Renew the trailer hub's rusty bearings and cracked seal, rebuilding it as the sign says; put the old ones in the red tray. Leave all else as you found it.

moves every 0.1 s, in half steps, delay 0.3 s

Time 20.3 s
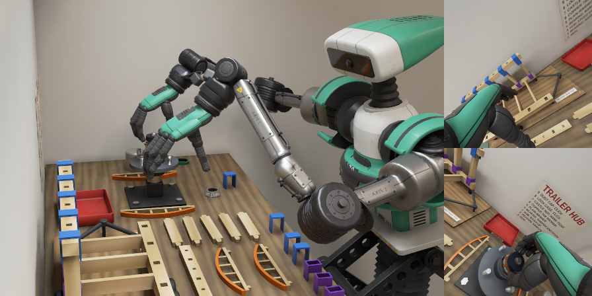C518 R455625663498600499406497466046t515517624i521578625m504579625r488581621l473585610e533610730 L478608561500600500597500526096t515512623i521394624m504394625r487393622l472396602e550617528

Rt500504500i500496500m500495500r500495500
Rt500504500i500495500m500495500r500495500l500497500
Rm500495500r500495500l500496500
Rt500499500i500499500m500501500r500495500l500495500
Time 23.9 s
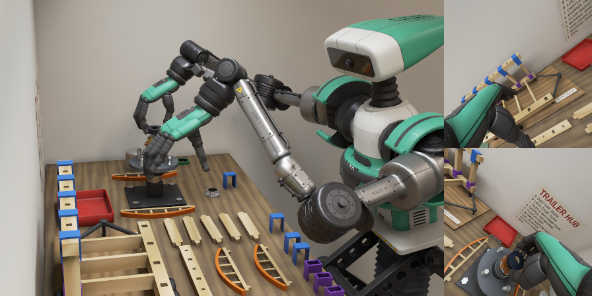C518 R456619662498600499406497466033t515523624i523573626m503570625r488565621l472568610e532607729 L478608561500600500597500526096t515512623i521394624m504394625r487393622l472396602e550617528

R566518486500462500500t501518496
R560528486500462500500t503519495i499487497m501495498
R556540487499462499500t503520495
R551548487499462499500i498487497
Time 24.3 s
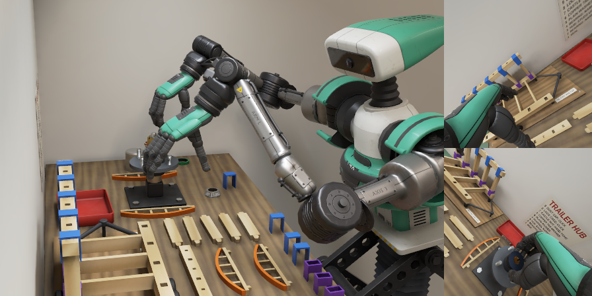C518 R469616659498600499415498448034t514523624i523572626m503570625r488565621l472568610e537607733 L478608561500600500597500526096t515512623i521394624m504394625r487393622l472396602e550617528

R546554489499464499500t503519495
R544556489501464499500
R541556489501462499500t502517496i499488497m500495499
R541556489500462500500t501513497i499490498m500497499
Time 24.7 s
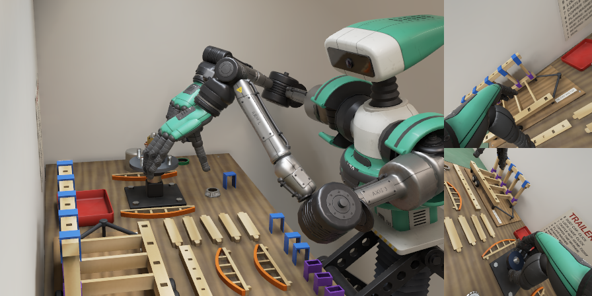C518 R480623657498600498431497427034t515523624i523572626m503570625r488565621l472568610e545607738 L478608561500600500597500526096t515512623i521394624m504394625r487393622l472396602e550617528

R541556489500464500500
R542556490500464500500
R542558490500462500500
R542558490499462499500
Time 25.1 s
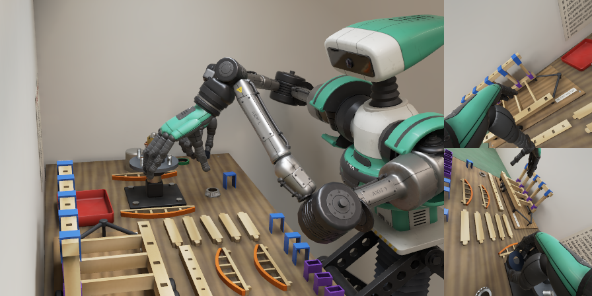C518 R489635655499600498452498412034t515523624i522573625m503570625r488565621l472568610e551607741 L478608561500600500597500526096t515512623i521394624m504394625r487393622l472396602e550617528

R539556491499464499500
R539556491501464499500
R539552491500462500500
R537548491500462500500
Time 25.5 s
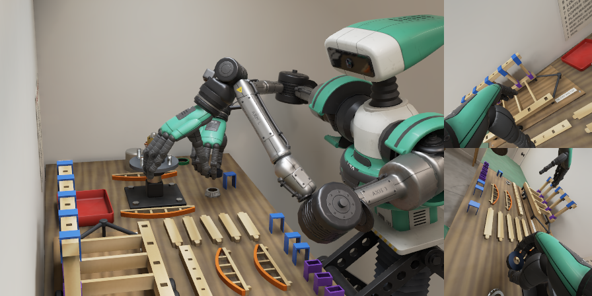C518 R497646653499600498476498403034t515522624i522573625m503570625r488565621l472568610e554606743 L478608561500600500597500526096t515512623i521394624m504394625r487393622l472396602e550617528

R525534494500470500500i499489498
Rt501513498i499490498
hold
Rm501497500
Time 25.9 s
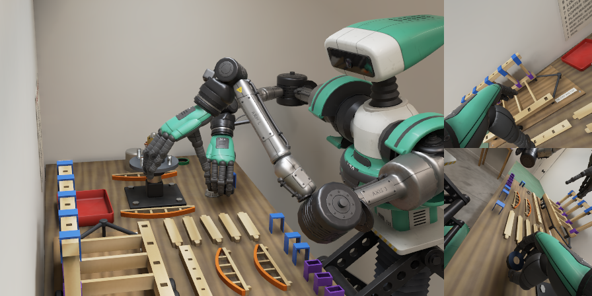C518 R504656651500600497498497400034t515522624i522573625m503570625r488565621l472568610e553608742 L478608561500600500597500526096t515512623i521394624m504394625r487393622l472396602e550617528

hold
hold
R500514500
R499528501
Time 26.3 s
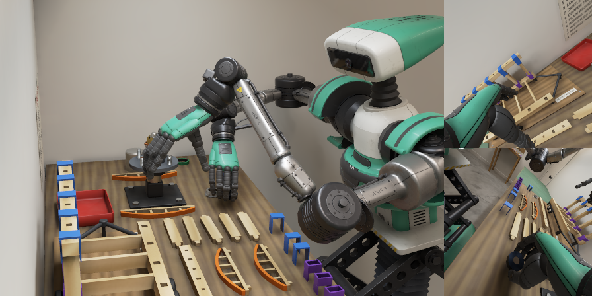C518 R506659651501600498508498400034t515522624i521573626m503570625r488565621l472568610e552609742 L478608561500600500597500526096t515512623i521394624m504394625r487393622l472396602e550617528

R499534501
R497530500
R499520501
hold
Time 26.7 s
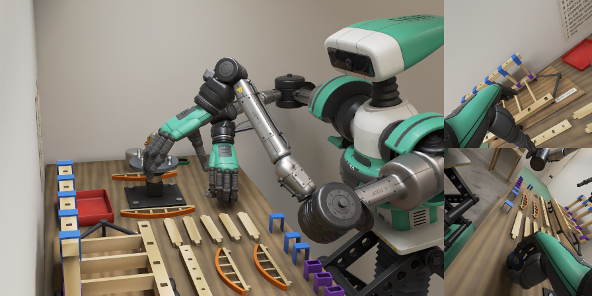C518 R506662651501600498508498400034t515522624i521573626m503571625r488565621l472568610e552610742 L478608561500600500597500526096t515512623i521394624m504394625r487393622l472396602e550617528

Rt501516496m501496498
Rt501518496i499488498m501495499
Rt501519495i499487497m501494498
R500506500t500510498i499493499m500497499
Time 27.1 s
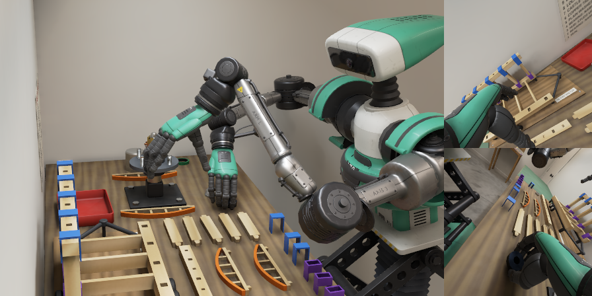C518 R506665651500600498508498400034t516523624i522573626m503571625r488565621l472568610e552610742 L478608561500600500597501526096t515512623i521394624m504394625r487393622l472396602e550617528

R500504500t500499500i500499500m500499500
R500500500t500498500i500501500m500501500r500501500l500501500
R500498500t500498500i500501500m500502500r500502500l500502500
R501484501t500497501i500502500m500502500r500503500l500503500
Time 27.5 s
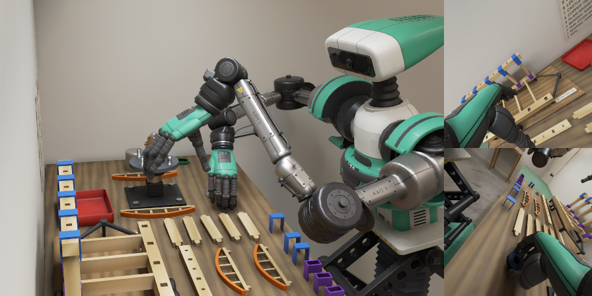C518 R506665651500600498508498400034t516523624i522573626m504571625r488565621l472568610e552610742 L478608561500600500597500526096t515512623i521394624m504394625r487393622l472396602e550617528

R501464501t500497500i500502500m500503500r500504500l500504500
R501448501t500492500i500507500m500508500r500512500l500512500
R501448499t500494500i500505500r500512500l500513500
R501462499i499503500
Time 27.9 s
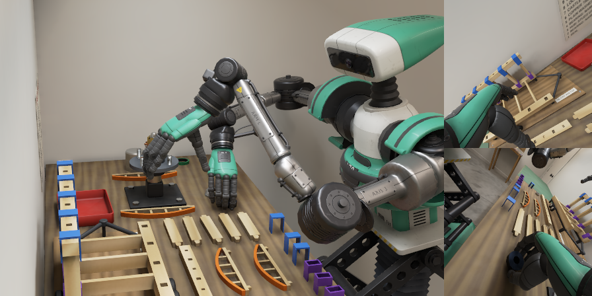C518 R506664651501600498508498400039t516520624i522575626m503573626r488567621l472569610e552610742 L478608561500600500597500526096t515512623i521394624m504394625r487393622l472396602e550617528

R501480499m501501500r500504500
hold
Rt499500500
hold
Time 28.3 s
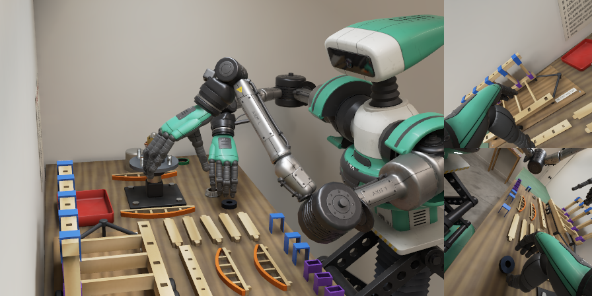C518 R506656651500600498508498400051t516514624i522581626m503580626r488578621l472582610e552609742 L478608561500600500597500526096t515512623i521394624m504394625r487393622l472396602e550617528

Rl500499500
Rt500497500i500503500m500495498r500499500
Rt500490501i498512501m500479488r500487496l501493500
R500500500t500481500i496520499m501466468r501469480l504474492
Rt500479498i495520497m502470460r502462456l507458473
Rt500485498m502485467r502475452l505465455
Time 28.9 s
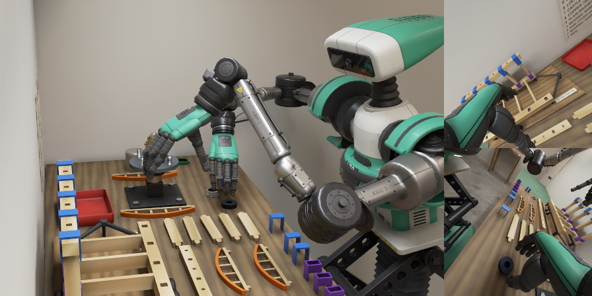C518 R506654651501600498508498400053t515512625i521583626m504577624r488580621l472582610e552608742 L478608561500600500597500526096t515512623i521394624m504394625r487393622l472396602e550617528

Rm501497480r501491468l503483462
Rm500500490r501500487l500498480
hold
Rr500500498l501500498
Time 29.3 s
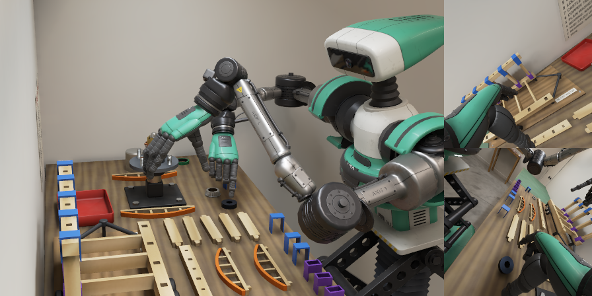C518 R506654651501600498508498400070t515489623i516604624m506543581r490540574l479538574e552609742 L478608561500600500597500526096t515512623i521394624m504394625r487393622l472396602e550617528

Rl501500498
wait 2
R486482503500514500500t500507501i499491502l500501498
R472464506500530500500t500512501i499485502
R462450511500540500500t500515501i500483501
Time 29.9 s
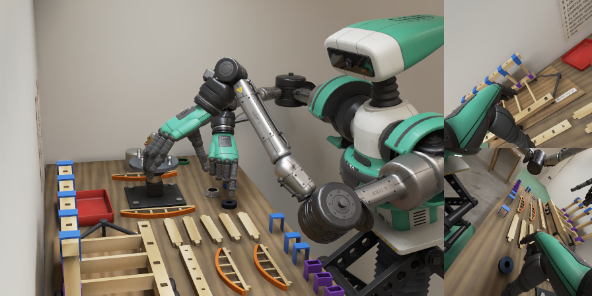C518 R506654651501600498508498400071t515488623i515605624m506544575r490540566l479538561e552609742 L478608561500600500597500526096t515512623i521394624m504394625r487393622l472396602e550617528

R463450509500540500500t500512500i500488500
R461450509500540500500t500512500i500489500
R461450509500540500500t500513500i500494500
R461450509500540500500t500506500i500495500
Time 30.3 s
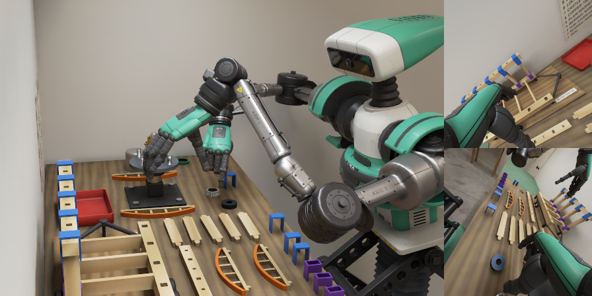C518 R501647652500600498488498401049t515502624i515589625m506544575r490540566l479539560e553607742 L478608561500600500597500526096t515512623i521394624m504394625r487393622l472396602e550617528

R463450509500540500500t500504500i500496500
R463450509500540500500t500502500
R461450509501540499500t500498500i500499500
R461450509501540499500t501504500i501494500m500500499r500500499l500500499e473498488
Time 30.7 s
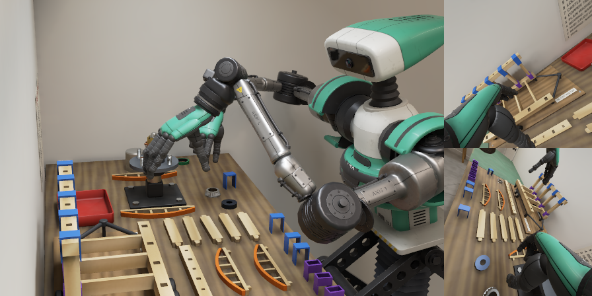C518 R492638654500600498462498408033t515514624i515580625m506544575r490540566l479539560e552607742 L478608561500600500597500526096t515512623i521394624m504394625r487393622l472396602e550617528

R461450509501540501500t500501500i500499500m501500500r500501500l500500499
R461450509501540501500t500506499i500494499m500500499
R458454510500540500500t500501500i500502500m500500501r500500501l500500501
R452462513500540500500i500502500
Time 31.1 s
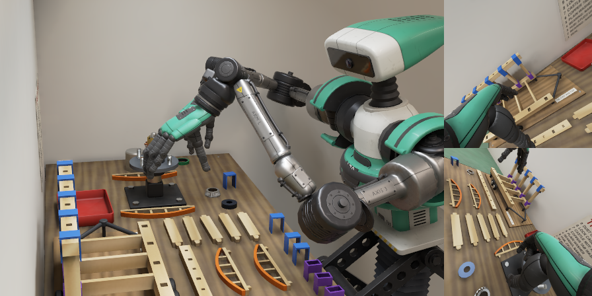C518 R484628656501600499438499422029t515515624i515576625m506544574r490540566l479539559e548607740 L478608561500600500597500526096t515512623i521394624m504394625r487393622l472396602e550617528

R448468514501540501500t500498500
R442478514501540501500t500499500
R441486513501540499500
R440494514501540499500m500500499
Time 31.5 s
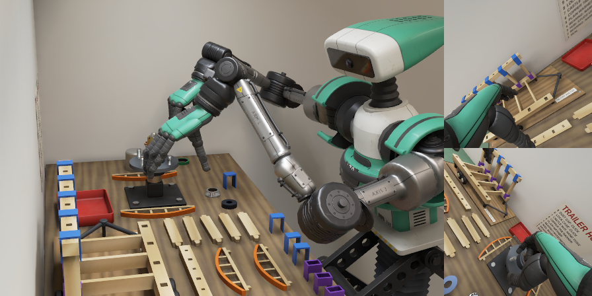C518 R475619658500600499418499442028t515517624i515576625m506544575r490540567l478539560e542607736 L478608561500600500597500526096t515512623i521394624m504394625r487393622l472396602e550617528

R440498514500540500500
R442502514501540501500
R449502513501536501500
R470502508501524501500
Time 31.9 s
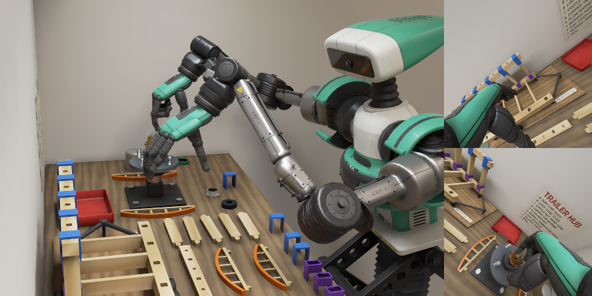C518 R463617661501600500406501467029t515516624i515577625m506544574r490540567l478539560e534607730 L478608561500600500597500526096t515512623i521394624m504394625r487393622l472396602e550617528

R489500503
hold
hold
hold
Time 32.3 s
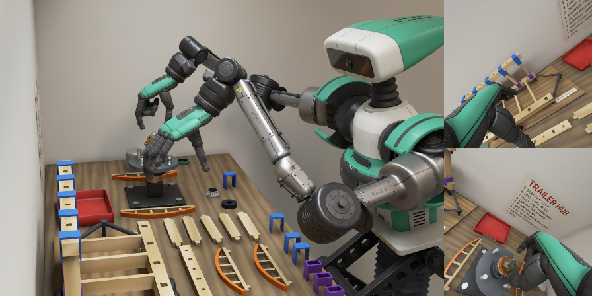C518 R455617663500600500401500487029t515516624i515577625m506544574r490540567l478539560e529607725 L478608561500600500597500526096t515512623i521394624m504394625r487393622l472396602e550618528

hold
R500504500500516500500
R500510500500532500500
R501512499500540500500e488494486
R500512500500540500500
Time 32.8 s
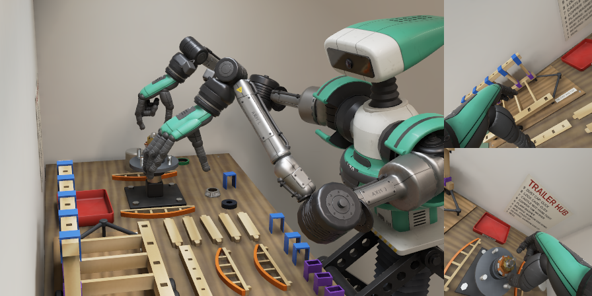C518 R455617663500600500401500487029t515516624i515577625m506544574r490540567l478539560e529607725 L478608561500600500597500526096t515512623i521394624m504394625r487393622l472396602e550618528

R500512500500538500500
R500518500500534500500
R500526500500522500500
R500532500
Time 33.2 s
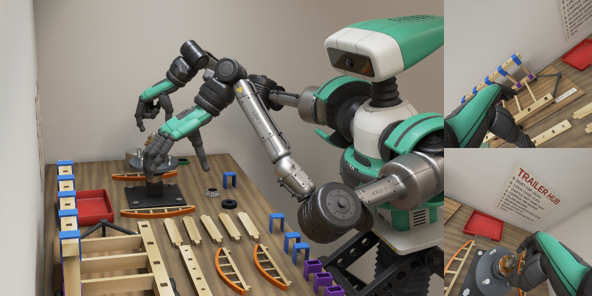C518 R455619663500600500401500511029t515516624i515577625m506544574r490540567l478539560e527606723 L478608561500600500597500526096t515512623i521394624m504394625r487393622l472396602e550617528

R500524500
hold
hold
hold
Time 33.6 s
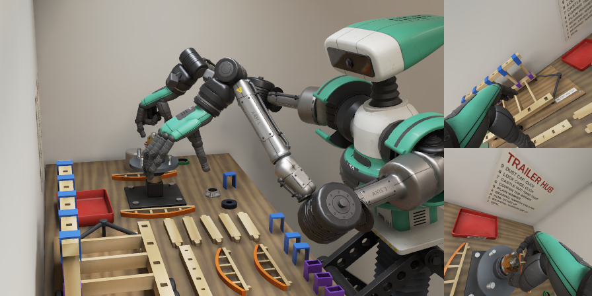C518 R455625663500600500404500527029t515516624i515577625m506544574r490540567l478539560e525608721 L478608561500600500597500526096t515512623i521394624m504394625r487393622l472396602e550617528

Rt500505500i500495500
hold
Rt500505500
Rt500504500i500496500
Rt500504500i500496500
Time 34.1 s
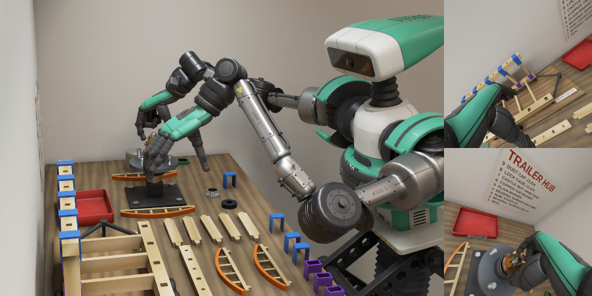C518 R455626663500600500404500527026t515518624i515575625m506544574r490540567l478539560e526609722 L478608561500600500597500526096t515512623i521394624m504394625r487393622l472396602e550617528

Rt500504500i500496500
Rt500504500i500496500
Rt500504500i500496500
Rt500499500i500496500
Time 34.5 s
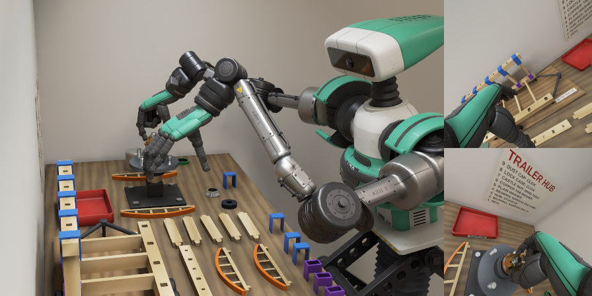C518 R455626663500600500404500527019t515523624i515571625m506543574r490540567l478539560e526609722 L478608561500600500597500526096t515512623i521394624m504394625r487393622l472396602e550617528

Rt500505499i500495499r500500499l500500499
Rt501518495i502483495m500500498r500500497l501500498
Rt503531489i504472489m500500497l501500497
R503500500500484500500t503534487i505469487m500500497r500500497
R501500501500452500500i506469486m500500497r500500497l501500497
R500500500500428500500t504533487m500500497r500500497
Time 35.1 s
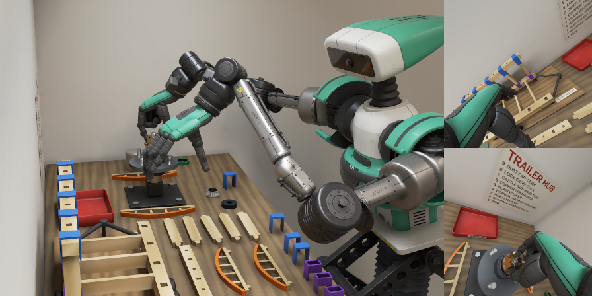C518 R455626663500600500404500527013t515526624i515566625m506543573r490540565l479539559e526609722 L478608561500600500597500526096t515512623i521394624m504394625r487393622l472396602e550617528

R500500500500418500500m500500497r500500497l501501498
R500498500500416500500m500500497r500500497l500500498
R500498500500416500500
R503498500500416500500t503533487i506468486m500500497r500501497l500500498e512500511
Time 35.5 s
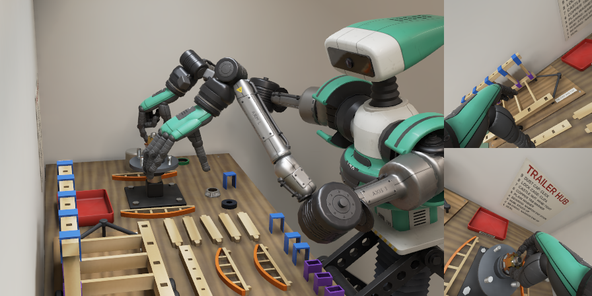C518 R455626663500600500400500493012t515527624i515566625m506544569r490540561l479539555e529609726 L478608561500600500597500526096t515512623i521394624m504394625r487393622l472396602e550617528

R503498500499416501500
R501498501499432501500
R500498500499464501500m500501498r499501499l500501499
R501498499500488500500
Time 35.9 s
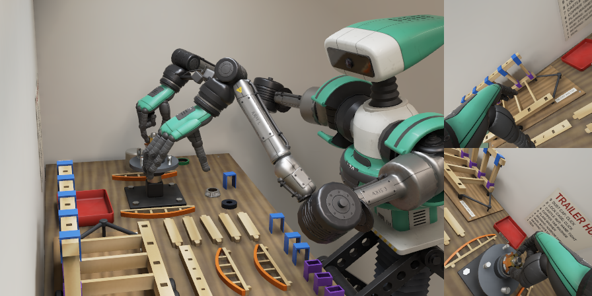C518 R455626663500600501420501440012t516528624i515566625m506544565r491540558l479539553e533610729 L478608561500600500597500526096t515512623i521394624m504394625r487393622l472396602e550617528

hold
Rt502533487r500501499l500501499
Rt501525492i504475491
Rt500509498i501491498
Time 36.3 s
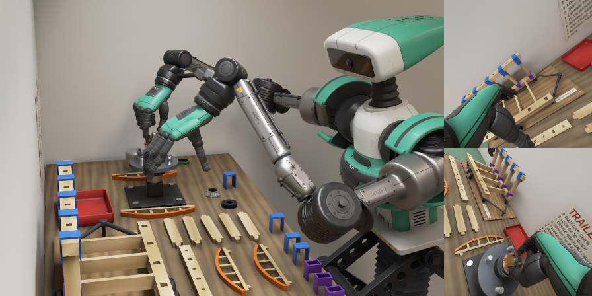C518 R455626663500600500436500423013t516528624i515566625m507545563r490541557l479540552e532610728 L478608561500600500597500526096t515512623i521394624m504394625r487393622l472396602e550617528

R501498501t500499500i500501500r500499501l500499501
Ri500501500
Rt500499500i500501500
Rt500498500i500501500
Rt500494500i500505500m500500502r500500501l501500501
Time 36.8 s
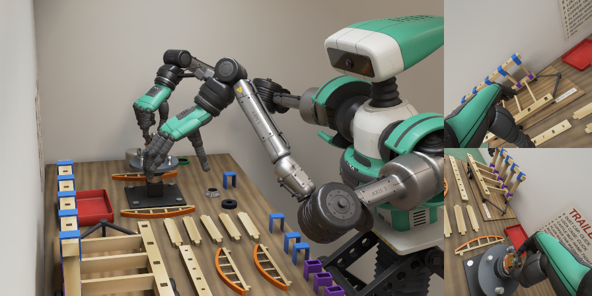C518 R455626663500600500436500423015t515526624i515567625m507545563r490542556l478541551e531610728 L478608561500600500597500526096t515512623i521394624m504394625r487393622l472396602e550617528

Rt500490500i500511500m500499506r500500503l501499502
Rt500492500i500508500m500500506r500499504l501499505
Rt500496500m500500506
Ri501500500m500500505r500501504l500499503
Rm500499504r500501503l500500502
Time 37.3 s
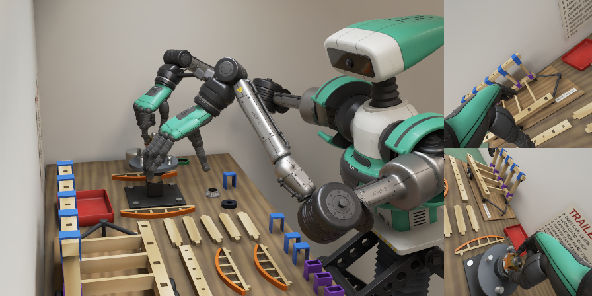C518 R455626663500600500436500423024t515520624i515574626m507544565r490541558l478540553e531610728 L478608561500600500597500526096t515512623i521394624m504394625r487393622l472396602e550617528

Rr500501503l500500502
Rm500500502r500500502
R499498499
R493498496r500499501
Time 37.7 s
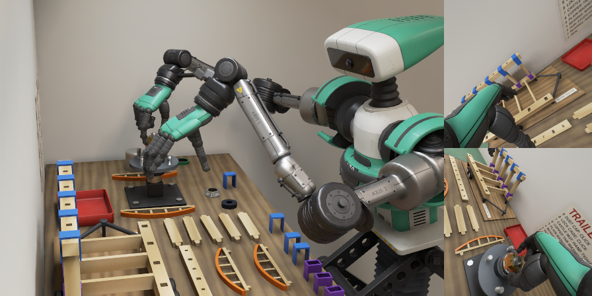C518 R455626663500600500436500423030t515516624i515578626m506544573r490541563l478539558e531610728 L478608561500600500597500526096t515512623i521394624m504394625r487393622l472396602e550617528

R486498495
R476498494500504500500
R469498492500508500500
R464498488500510500500
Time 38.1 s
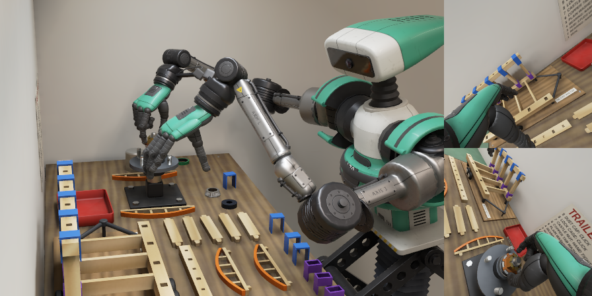C518 R454626663500600500436500423030t515516624i515578626m506544574r490541565l478539559e531610727 L478608561500600500597500526096t515512623i521394624m504394625r487393622l472396602e550617528

R467498480500508500500
R477498469500508500500t500506500
R491498463501508501500t502508500
R510498463500510503500t505509500
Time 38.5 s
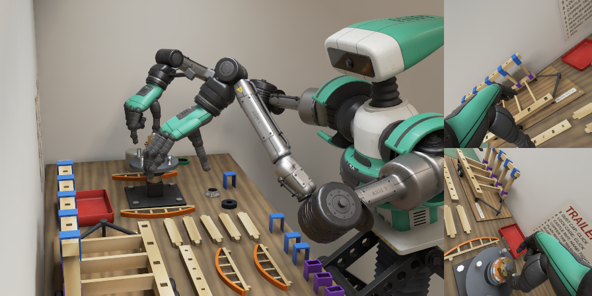C518 R448625661501600500432500426035t514511625i515578626m506544575r490540566l478539559e527610723 L478608562500600499597500526096t515512623i521394624m504394625r487393622l472396602e550617528

R525498468499510501500t508508500
R536500482500510500500t512503500
R541502500500510500500t512496501
R536502520500510500500t508491502
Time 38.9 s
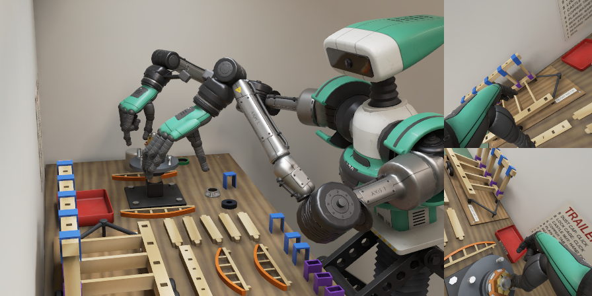C518 R446625655500600500429500430024t507521623i515578626m506544575r490540566l478539559e524610720 L477609562500600499597500526096t515512623i521394624m504394625r487393622l472396602e550617528

R522502535499510499500t503489502
R505502541499510499500t499489501
R491500538500510500500t495492500e513492515
R477498527500508500500t494496500e501494501
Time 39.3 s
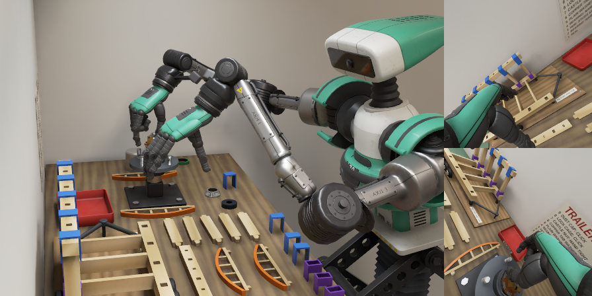C518 R453625655500600500424500435022t522523624i515578626m506544575r490540566l478539559e527610723 L478608561500600500597500526096t515512623i521394624m504394625r487393622l472396602e550617528

R465498516500508500500t493499500e490494490
R463500498500508500500t493503500
R467502485500510500500t496505500
R478498471500510500500t498507500
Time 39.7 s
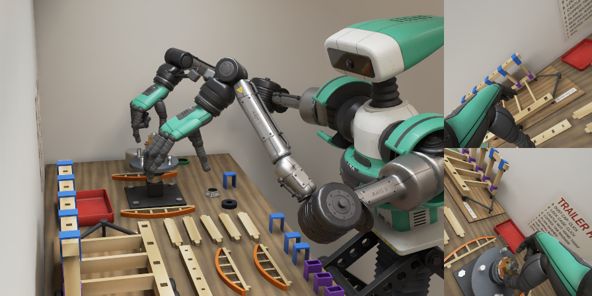C518 R450625662500600500420500440036t519510625i515578626m506544575r490540566l478539559e530609727 L478608561500600500597500526096t515512623i521394624m504394625r487393622l472396602e550618528

R492498465500508500500t501509500
R510498463501508501500t505509500
R526498467500510500500t509508500
R538500481500510500500t513502500
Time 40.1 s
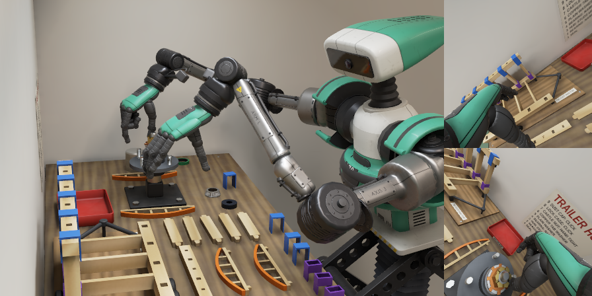C518 R444625660501600500416501445035t508511624i515578626m506544575r490540566l478539559e526609722 L478608562500600499597500526096t515512623i521394624m504394625r487393622l472396602e550618528

R542502499500510500500t513494501
R536502520500510500500t509489502
R525502535500510500500t503487502
R505502541500510500500t499489501
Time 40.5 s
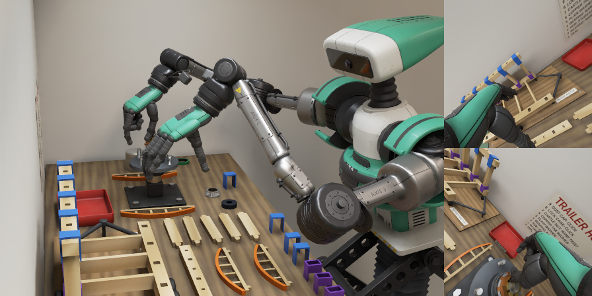C518 R448625655500600500414500450017t515528622i515578626m506544575r490540566l478539559e525609721 L478609561500600500597500526096t515512623i521394624m504394625r487393622l472396602e550618528

R491500538500510500500t495491501
R477500530500508500500t493495500
R466500518500508500500t492499500
R463500501500508500500t492503500
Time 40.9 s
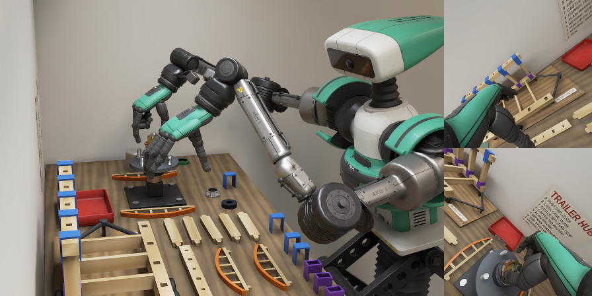C518 R452625660500600500411500455029t524517624i515578626m506544575r490540566l478539559e530609726 L478608561500600500597500526096t515512623i521394624m504394625r487393622l472396602e550618528

R467500485500510500500t494507500
R479498472500510500500t497510500
R492498465500508500500t502512500
R510498463500508500500t507511500
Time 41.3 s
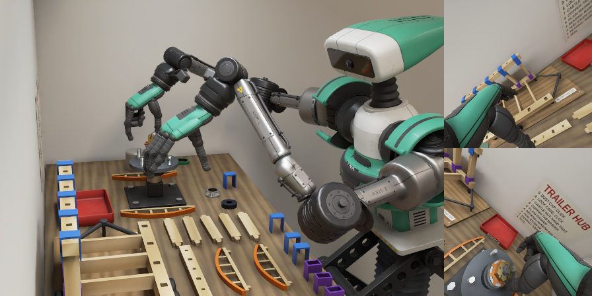C518 R446625664500600500408500461039t513506624i515578626m506544575r490540566l478539559e528609725 L478608562500600499597500526096t515512623i521394624m504394625r487393622l472396602e550618528

R525498465500510500500t511508500
R538500478500510500500t514501501
R542502496500510500500t513492502
R536504520500510500500t508488502
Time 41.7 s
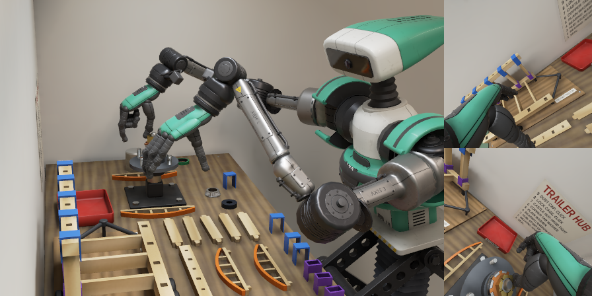C518 R444624659500600500406500467021t505524622i515578626m506544575r490540566l478539559e525609721 L478608562500600499597500526096t515512623i521394624m504394625r487393622l472396602e550618528

R525502535500510500500t503487502
R507502542500510500500t498489501e523492525
R493500540500510500500t495491501
R478500532500510500500t493496500
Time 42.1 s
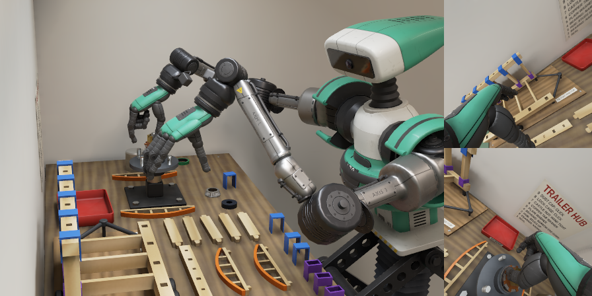C518 R451624658500600500404500473023t523522624i515578626m506544575r490540566l478539559e527609723 L478608561500600500597500526096t515512623i521394624m504394625r487393622l472396602e550618528

R468500519500508500500t491501500
R463500501500508500500t492505500
R466500487500508500500t494509500
R478500474500510500500t499511500
